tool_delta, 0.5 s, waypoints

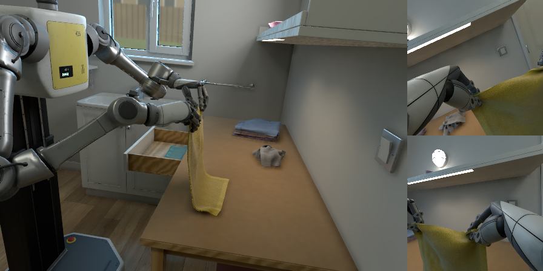R -17 258 850, 45 60 67, 86 -50 -12, 0, tips 18 46 134, 27 58 136, 4 52 136, -11 46 129. L 10 257 1060, 45 84 -31, -86 50 12, 0, tips 17 -42 135, 26 -54 136, 4 -52 135, -11 -51 132. Base. Camera 1363, 3 33 94, 100 -8 0

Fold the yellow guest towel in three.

R493430507500500500500t504533482i493479490m502489494r500500500 L497570510500500500501t505464483i494521490m502510495r500499500 B500500500
